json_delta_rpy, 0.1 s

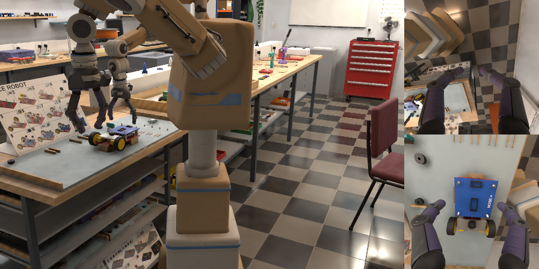R 330 -394 114, -1 -5 -100, -88 47 -1, 103, tips 0 -60 146, 0 59 147. L 308 307 301, 0 -1 -100, 63 78 0, 31, tips 0 24 146, 0 -23 147. Base. Camera 88 1237 588, -6 -95 -32, -100 6 2

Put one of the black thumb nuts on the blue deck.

{"right": {"position": {"x": 3.2, "y": -4.2, "z": -0.4}, "rotation": {"roll": 0.1, "pitch": 0.0, "yaw": 0.8}, "grip": 0.70, "thumb": {"thumb_x": 0.0, "thumb_y": 1.1, "thumb_z": -0.1}, "index": {"index_x": 0.0, "index_y": -2.0, "index_z": -0.1}}, "left": {"grip": 0.25}}
